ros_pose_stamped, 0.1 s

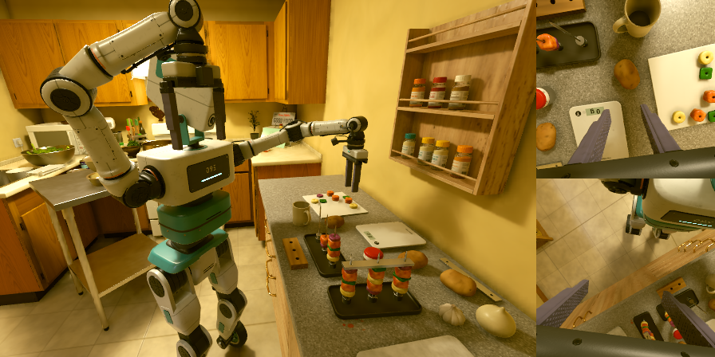R 324 -185 1383, 0 0 -100, 0 100 0, 128. L 554 398 1105, 0 0 -100, -64 77 0, 52. Base. Camera 779 -590 1487, -51 79 -33, 84 54 -2
right_pose: {position: {x: 0.3235, y: -0.1853, z: 1.3834}, orientation: {x: 0.000, y: -1.000, z: -0.001, w: 0.000}}
right_gripper: {position: 0.1280}
left_pose: {position: {x: 0.5542, y: 0.3976, z: 1.1051}, orientation: {x: -0.342, y: 0.940, z: 0.001, w: 0.002}}
left_gripper: {position: 0.0524}
base: {forward: 0.0000, left: 0.0000, turn_left: 0.000}

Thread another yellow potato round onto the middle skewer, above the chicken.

right_pose: {position: {x: 0.3233, y: -0.1852, z: 1.3834}, orientation: {x: 0.000, y: -1.000, z: 0.000, w: 0.000}}
left_pose: {position: {x: 0.5276, y: 0.4442, z: 1.1050}, orientation: {x: -0.342, y: 0.940, z: 0.004, w: 0.003}}
